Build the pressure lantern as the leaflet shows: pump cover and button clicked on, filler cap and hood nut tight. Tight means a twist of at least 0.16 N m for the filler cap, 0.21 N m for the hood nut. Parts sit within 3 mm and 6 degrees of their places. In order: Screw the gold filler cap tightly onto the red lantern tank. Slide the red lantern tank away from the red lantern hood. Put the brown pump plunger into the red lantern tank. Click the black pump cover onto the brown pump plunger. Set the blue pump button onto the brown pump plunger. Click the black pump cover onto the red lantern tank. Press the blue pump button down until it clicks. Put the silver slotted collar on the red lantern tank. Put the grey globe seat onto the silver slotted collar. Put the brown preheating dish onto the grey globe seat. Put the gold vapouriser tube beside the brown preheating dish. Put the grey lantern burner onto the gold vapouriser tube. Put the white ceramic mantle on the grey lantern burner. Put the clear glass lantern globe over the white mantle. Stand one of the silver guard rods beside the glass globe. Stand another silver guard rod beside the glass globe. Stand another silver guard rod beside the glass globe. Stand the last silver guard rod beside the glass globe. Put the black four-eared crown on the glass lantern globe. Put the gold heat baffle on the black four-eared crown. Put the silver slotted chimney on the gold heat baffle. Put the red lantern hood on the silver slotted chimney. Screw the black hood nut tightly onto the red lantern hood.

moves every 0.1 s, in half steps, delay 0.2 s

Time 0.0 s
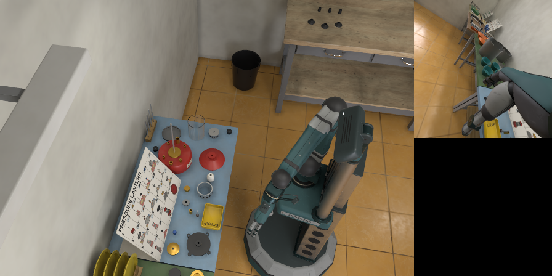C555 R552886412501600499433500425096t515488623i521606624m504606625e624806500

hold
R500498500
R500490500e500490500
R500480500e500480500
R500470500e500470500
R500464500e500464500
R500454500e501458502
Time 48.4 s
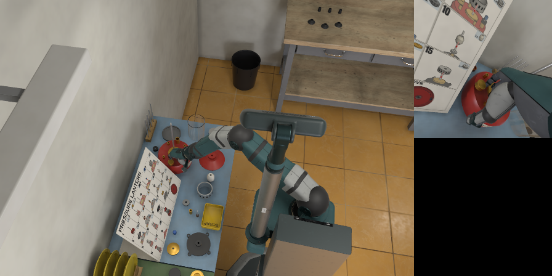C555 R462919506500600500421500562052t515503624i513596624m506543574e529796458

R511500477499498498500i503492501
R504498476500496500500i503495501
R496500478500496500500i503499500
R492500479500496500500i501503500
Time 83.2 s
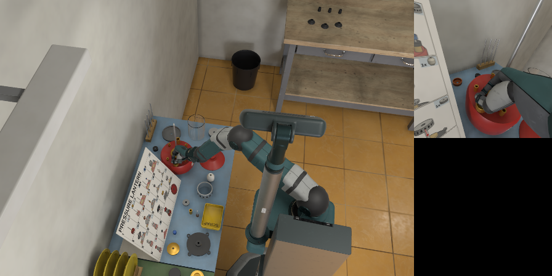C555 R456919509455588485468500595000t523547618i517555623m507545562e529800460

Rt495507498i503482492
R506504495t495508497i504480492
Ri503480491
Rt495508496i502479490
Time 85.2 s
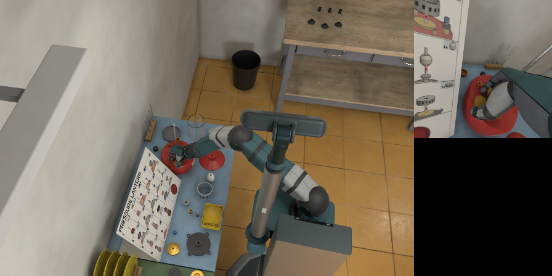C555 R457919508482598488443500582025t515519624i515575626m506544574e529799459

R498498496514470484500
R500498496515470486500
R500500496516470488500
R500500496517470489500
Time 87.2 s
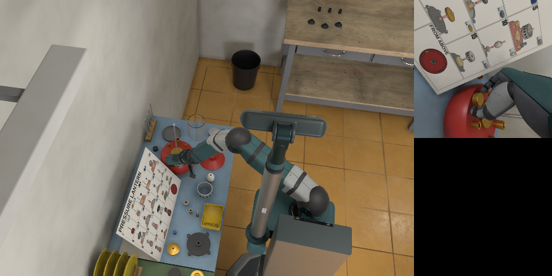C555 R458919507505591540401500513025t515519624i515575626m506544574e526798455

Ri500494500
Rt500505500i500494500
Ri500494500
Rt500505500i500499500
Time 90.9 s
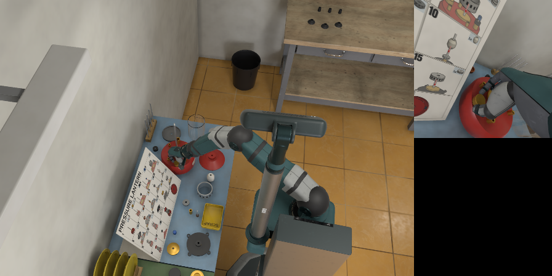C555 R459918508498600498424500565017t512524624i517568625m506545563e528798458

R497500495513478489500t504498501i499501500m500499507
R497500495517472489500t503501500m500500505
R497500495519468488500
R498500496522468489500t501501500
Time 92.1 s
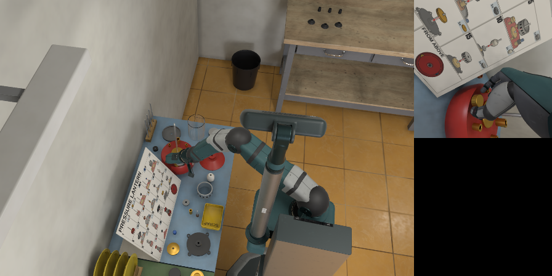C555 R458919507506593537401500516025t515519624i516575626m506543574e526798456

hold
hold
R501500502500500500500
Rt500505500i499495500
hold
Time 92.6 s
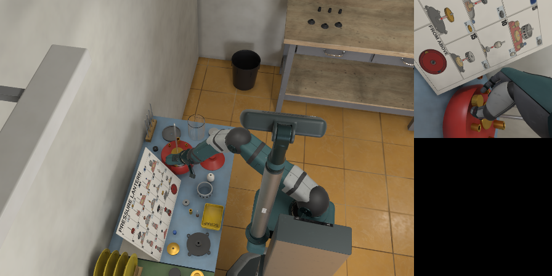C555 R458919507505591540401500513025t515519624i516575626m506543574e526798455

Rt500505500i500494500
Rt500499500i500494500
Rt500499500i500494500
Ri500494500
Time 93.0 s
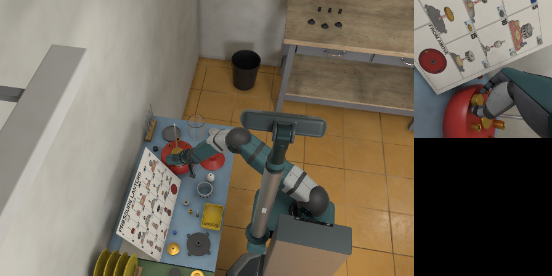C555 R458919507505591540401500513019t515523624i515570626m506543574e526798456

Ri500494500
Ri501494500
Rt501506499i501494498
Rt502516497i503485495m500500498
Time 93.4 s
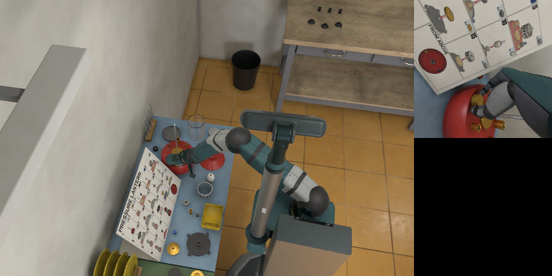C555 R458919507505591540401500513017t515522625i515564626m506543574e526798456

R502500499t502525493i504477490m500500497
Rt502526492i504475489
Rt502527492i504474489m500500497
R500498500498502501500t503526492m500500497
R501500497496504500500m500500497
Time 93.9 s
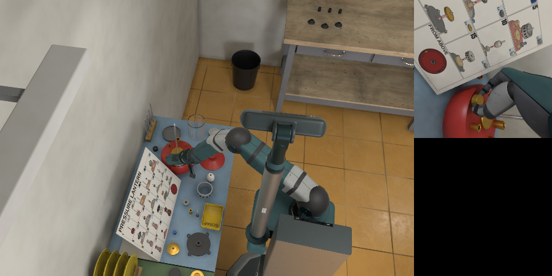C555 R458919507505591540401500513013t515524624i517561625m506543572e526798456

R499498498489510501500m500500497
R497498499486516503500
R499498503480522505500t504526492m500500497
R499498503479526506500
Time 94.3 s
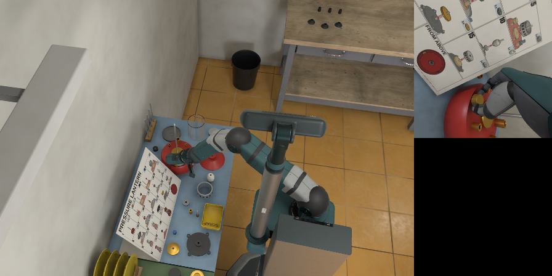C555 R458919507506593537401500517013t514525624i518562626m506543568e527798456

R500498504479528506500t505526492m500500497
R502496504479528508500
R502496504483524506500
R502498504486522507500t507526492m500501499
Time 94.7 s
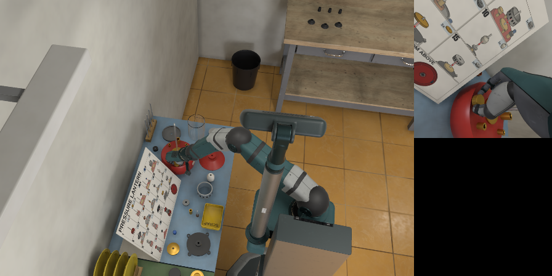C555 R458919507508597522406500533012t513525624i519561626m506544565e527798457

R502498504489516505500
R501496502493510504500t509526492
hold
Rt510526492
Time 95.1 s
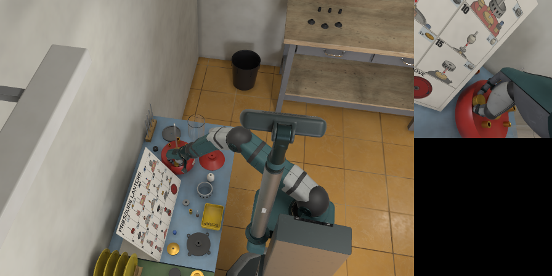C555 R458919507506599510412500547012t512525624i519561626m506544563e527799457

hold
Rt511526491
hold
hold
R504498503t502523492
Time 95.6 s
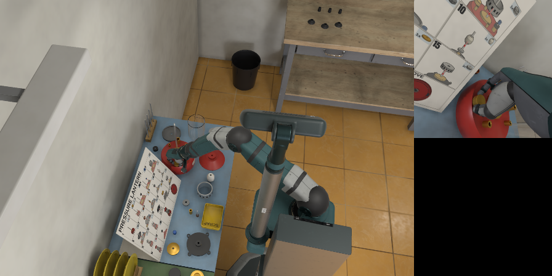C555 R458919507506599509413501549012t513525624i519560625m506544563e527799457

Rt493518494i501479490
Ri501485493
hold
Rt490494504i496511503m500499511
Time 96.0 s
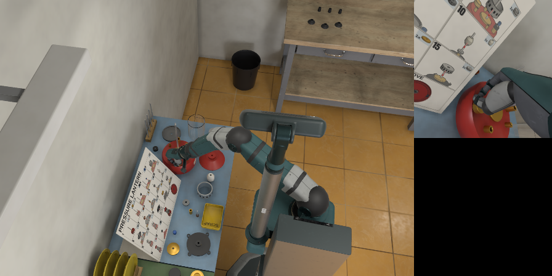C555 R458919507505599509413500549000t525541620i519549622m506544563e527798457

Rt491486504i497517503m500499508
Rt491477504i497524503
R506500504500500500500t489474502m500500502
R505500502t489474501m500500502
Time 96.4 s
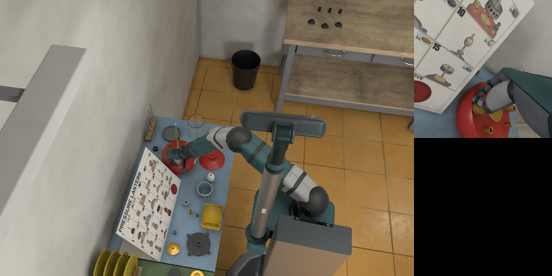C555 R458918507505599509413500549000t523538622i516560625m507543571e527798457

Rt488478500i499506500
R503500501502498499500t491488499i499505500m500500502
R503504501504494498500t500502500i499506500
R502504499507488496500t504509501
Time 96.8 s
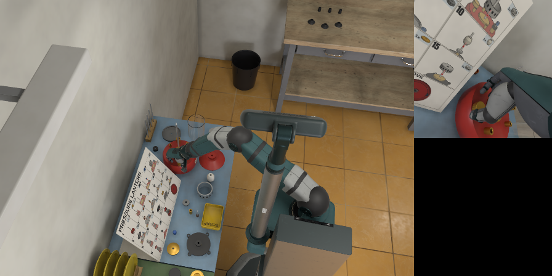C555 R458918507505599509413500549032t511510624i516571625m507543573e528798457

R504504498513482494500t505510501i499507500
R504502498516478492500
R505502497519474493500t502505500i499506500
R505502497521472492500t501505500
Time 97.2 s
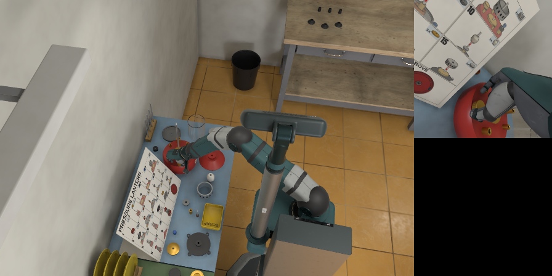C555 R459919507507598516409500540028t514516625i515573625m507543574e527798457

R508502498521474494500i500500501
R508502498520476495500t499505499i501497500
R508502498518480496500t498504499i501496500
R506502499514486497500
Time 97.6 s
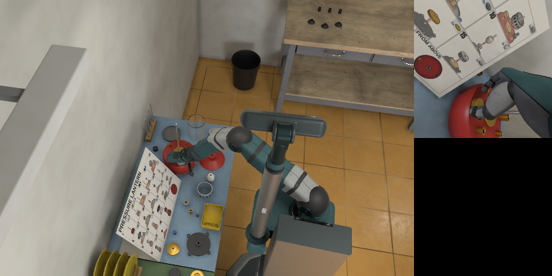C555 R460919507507595531403500523027t517518625i515578626m507543574e527797456

R503500501509490500500t497502500
Rt497502500
R499500498502498499500t497502500
hold
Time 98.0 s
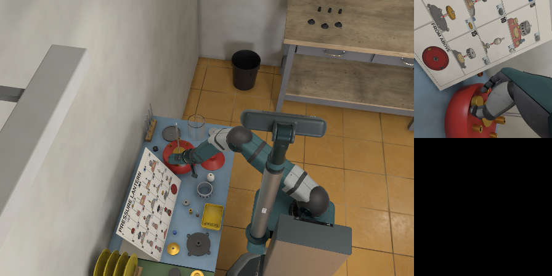C555 R461919507506591540401500514024t516520624i515575625m507543574e527796456

hold
Rt499501500i500495500
Rt500501500
Rt501500500
Ri499495500
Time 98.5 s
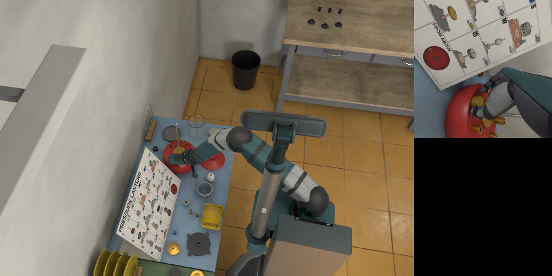C555 R461919507506591540401500514024t515520624i515574625m507543574e527796456

Ri500496500
Ri500495500
Rt499501500i500495500
Ri500495500
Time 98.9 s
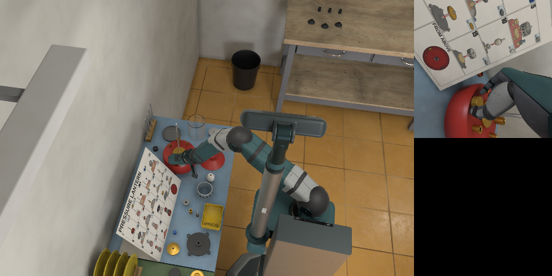C555 R461919507506591540401500514021t516519625i515568625m507543574e527796456

Ri500495500
Ri501495500
Ri501495500
Ri501495500
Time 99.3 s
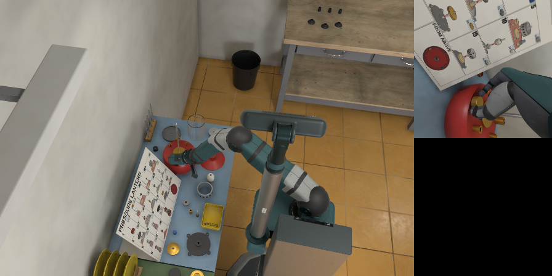C555 R461919507506591540401500514019t515519625i515562626m507543574e527796456

Rt500507499i500495498
Rt501516497i502488495m500500497
Rt502524494i504481491
Rt502525493i504479490m500500497
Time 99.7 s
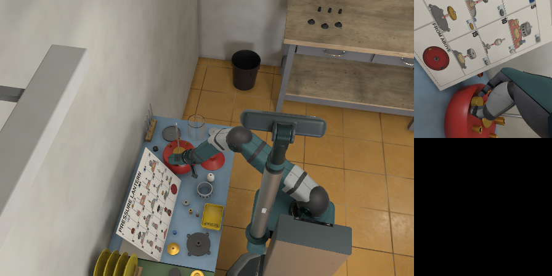C555 R461919507506591540401500514016t515520625i516558626m507543574e527796456

Rt502526493i503478490m500500497
R500500500497502499500t501527492i500476489m500500497
R498498501494506501500i502476489m500500497
R500496504490512503500t503527492i504477490m500500497
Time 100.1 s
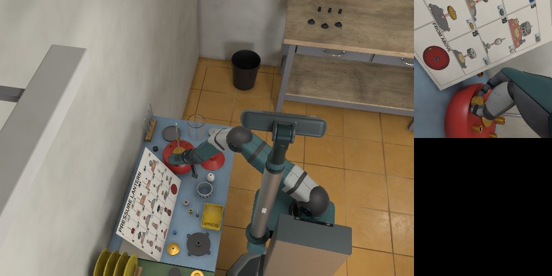C555 R461919507506591540401500514014t516522624i516557625m507543570e527796456

R500498504486516503500m500500497
R499498503482520504500
R498498505480526505500i503476489m500500497
R501498506479528508500
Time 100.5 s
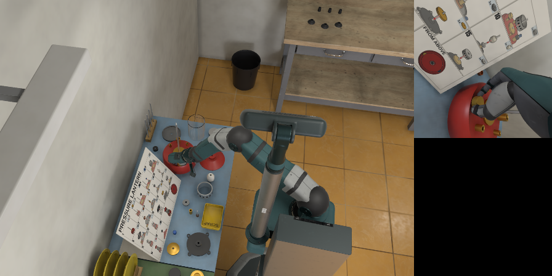C555 R461919507508594532403500523013t514522624i518557625m507543566e527797456

R501496506479528508500
R502496508481526507500t503526492i504478490m500501499
R504496507486522507500
R503498505489516505500
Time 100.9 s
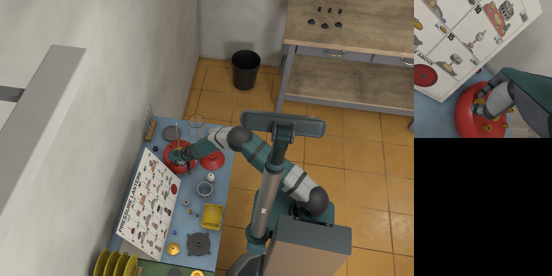C555 R461919507507598516409500541008t519526624i516554624m507543564e528797457

R503498505495510503500t497516495i502486494m500501499
hold
Rt494498503i497512504m499499511
R501500502500500500500t494500502
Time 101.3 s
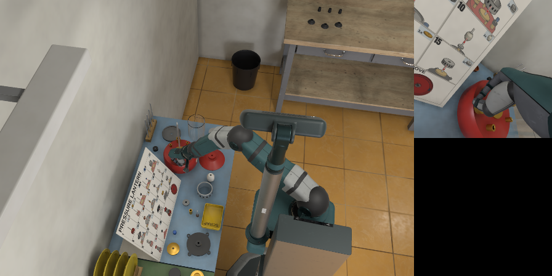C555 R461919507506599509413500550000t521535622i518545622m507545563e528797458

Rt494502502
Rt494505501
hold
Rt494507499
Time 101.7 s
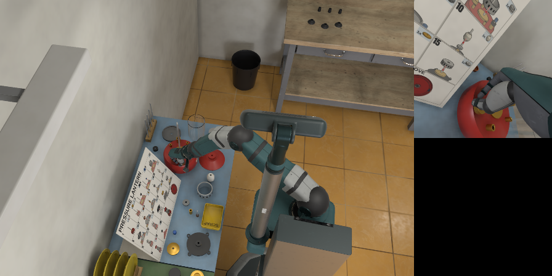C555 R461918507505599509414500550000t521535625i516556625m506543574e528797458

Rt495507498i501497499
R502502504t496516494i502487495m500500498
Rt497524490i504479491m501500497
Rt497525488i504479490m501500497
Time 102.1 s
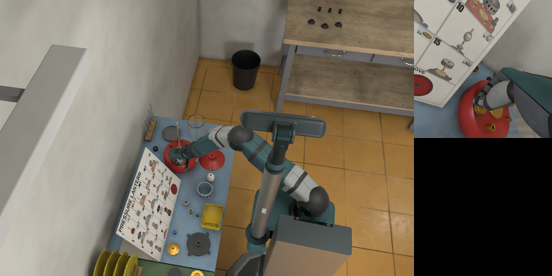C555 R461919507506599509414501550000t521539625i516555625m506544574e528797458

Ri504481491m500500498
Rt495511494i502491495
R501498502t494491500i500509500m500500502
Rt493476502i498521502
R503496501t493476502i498521502
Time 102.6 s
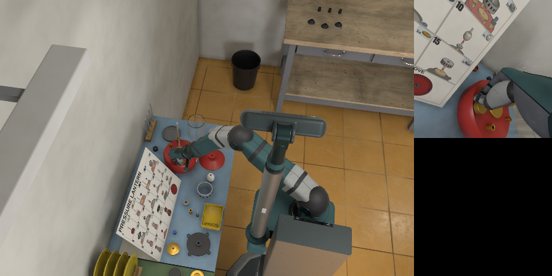C555 R461919508506599509414500550000t522544623i517552624m506544571e528797458

R504498500502498499500t493476502m500500502
R506504499504494498500t492481500
R504504500509488496500t494488499i500504500
R504504500513482494500t498498500
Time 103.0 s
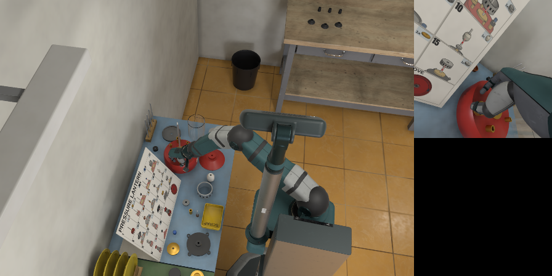C555 R461918508506599509413500550020t518523624i515571625m507544573e529797458

R506502499516478492500t501504500i499504500
R505502497519474493500t502506501i499504501
R507500496521472492500
R510500497521474492500
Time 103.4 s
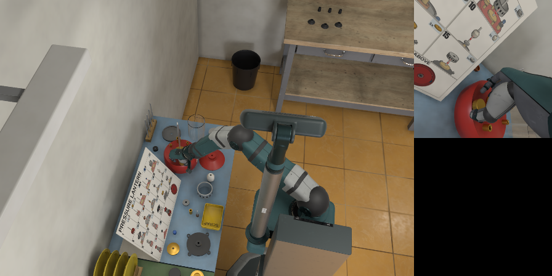C555 R462919508508598518408500540029t513515624i515574625m506544574e529796458

R511500499520478495500i500499500
R509502500518482496500
R506502499513486498500i500498500
R504502500508492498500
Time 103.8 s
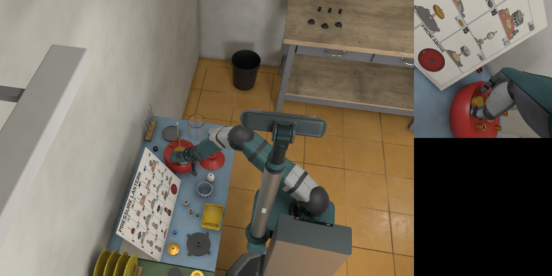C555 R464919508508594533403500523026t515519625i515576626m506544574e529795457

hold
R503500501
hold
hold
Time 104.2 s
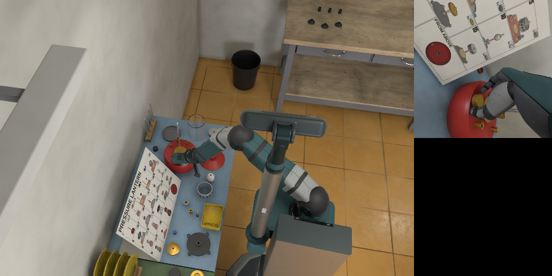C555 R465919509506591540401500516026t515519625i515575626m506544574e529795457

Rt500506500i500492500
hold
Rt500506499i500492499
Rt500506499i500492499
Rt500502500i500493500
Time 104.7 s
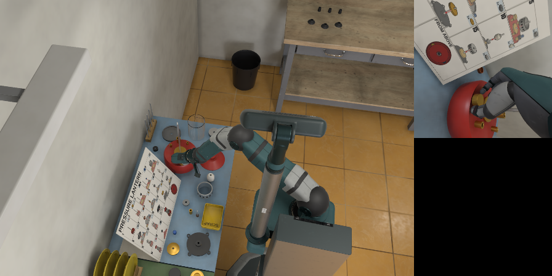C555 R465919508507591540401500516019t515523625i515569626m506544574e529795457

Rt501500500i500499500
Rt501510498i502491497m500500499
Rt502520494i503482493m500500497
Rt502527491i504476490
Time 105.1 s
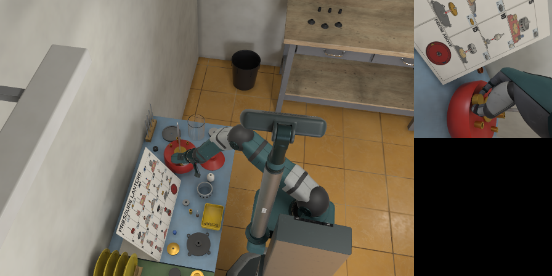C555 R465919508507591540401500516015t515524625i515565626m506544574e529795457

R500498500498502501500m500500497
R500498500496506500500i504475490m500500497
R499498503490510503500m500500497
R499498503486516503500m500500497
R500498504482522504500
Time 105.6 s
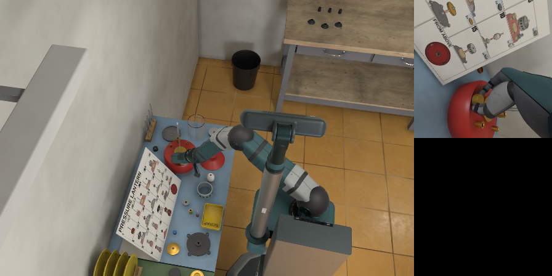C555 R465919509507592538402500518012t515526624i515564625m507544570e529795457

R500498504479526506500t503526491m500500497
R501498506479528508500
R503498505479528508500t506526491m500500497
R503498505482526509500
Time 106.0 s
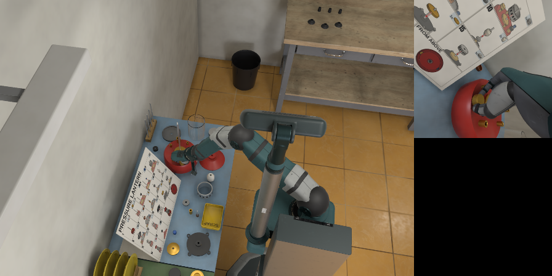C555 R465919509509596526405500532012t513526624i515563625m507544567e529796458

R503496505486522507500m500501497
R504496504489516505500
R504498504493510504500
hold
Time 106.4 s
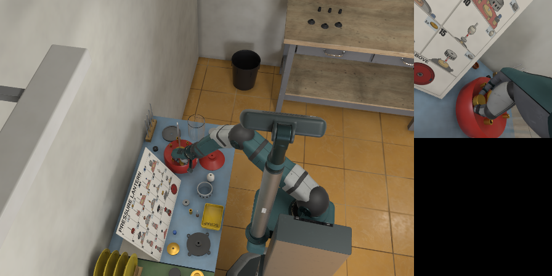C555 R464919508507599512412500548012t512526624i515563625m507544564e529796459

R504500504500502500500
Rt507526491i504477491
hold
hold
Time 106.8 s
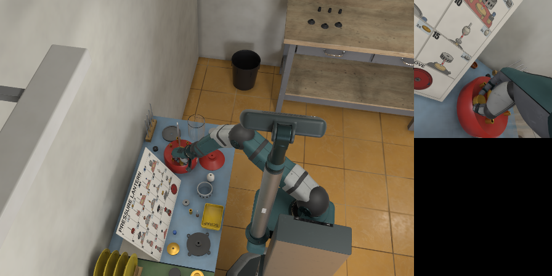C555 R464919509506599509414500552012t513527624i516563625m507545563e530796459

R501500502498504501500t505519495i498483494
R501498502496508502500t504511498i496489497
R501498502492514506500
R504498504490518507500t505514496i500487495
